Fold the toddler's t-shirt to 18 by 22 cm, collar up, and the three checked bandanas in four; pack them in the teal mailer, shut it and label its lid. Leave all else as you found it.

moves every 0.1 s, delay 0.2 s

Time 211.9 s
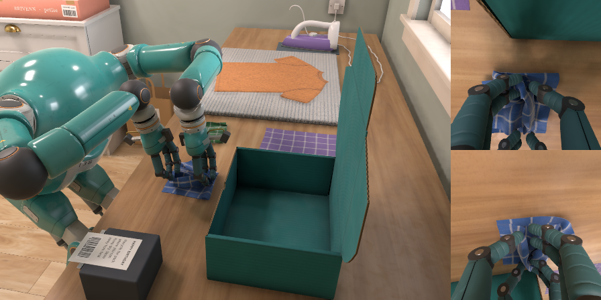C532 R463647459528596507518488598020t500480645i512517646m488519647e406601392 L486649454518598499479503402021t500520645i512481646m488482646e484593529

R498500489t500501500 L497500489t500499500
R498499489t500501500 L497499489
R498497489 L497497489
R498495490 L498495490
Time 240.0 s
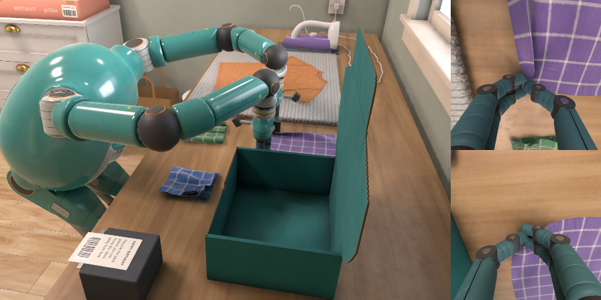C532 R524651481502600505522494597000t500498644i512500646m488496644e465600431 L534653525500600499478499402000t500504645i512494647m488495647e502598593

R499496499m500483489 L500498501
R498491499t500523484 L499493502m500524486
R497487499e498491499 L497488502
R496486500e497489499 L496486503e498490503
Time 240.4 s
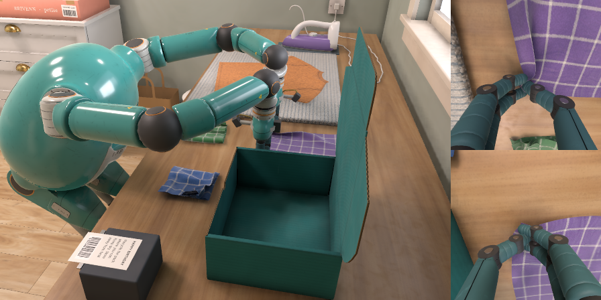C532 R523649480501600505522495597000t500500643i512496645m488494643e464599431 L534652526500600500478500402000t500503645i512495646m488496646e502598593

R495486500i500481488 L495486503
R494486500t500494503i500508502m500510503 L494485502
R493490499 L493490503i500524487
R494491500 L495491503
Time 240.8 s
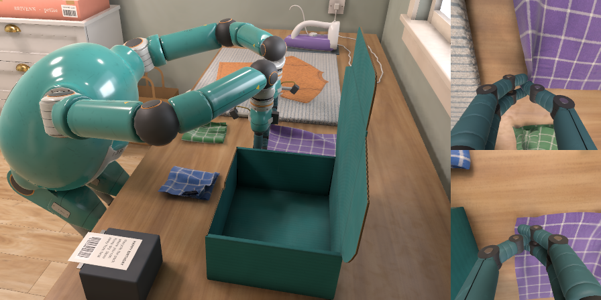C532 R521643480501600505522495597000t500500643i512497645m488496644e463596430 L532646527500600500478500402000t500503645i512495646m488496646e501594595

R495493501t500499500i500501500m500504501 L495493502
R497496500t500501499i500499499m500501500 L497496501
Rt500499500i500501500m500503501
Rt500496501i500502501m500505502
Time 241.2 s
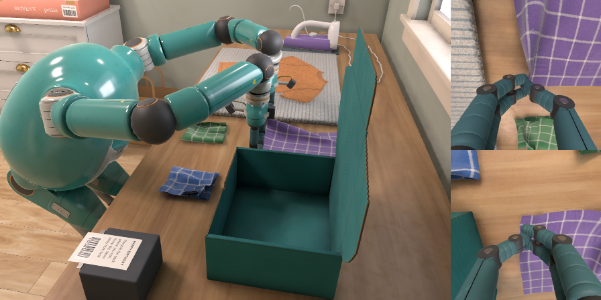C532 R519640480501600505522495597000t500500643i512501645m488499644e462594429 L530642528500600500478500402000t500503645i512495646m488496646e500592596

Rt500495501i500503501m500506502
Rt500495501i500503501
hold
Rm500506503
Rt500495501i500504501m500507503 L499500499
hold
Rt500494501
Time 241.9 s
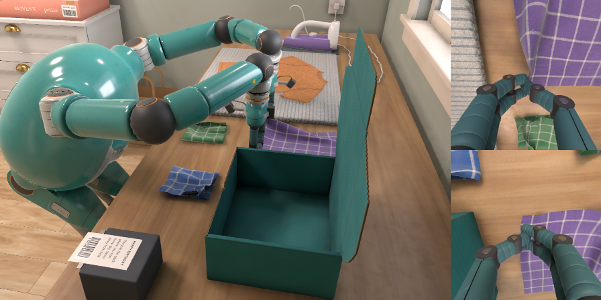C532 R519640480501600505522495597000t500499642i512501645m488499643e462594429 L530643528500600500478500402000t500503645i512495646m488496646e500592596

Ri500505502m500508504
Rt500494502
R500501501t500493502i500507503m500510504
R500502502t500485503i500514504m500517505
R500503504499500500500t500476504i500524504m500526505
R500505505t500473503i500523502m500525504
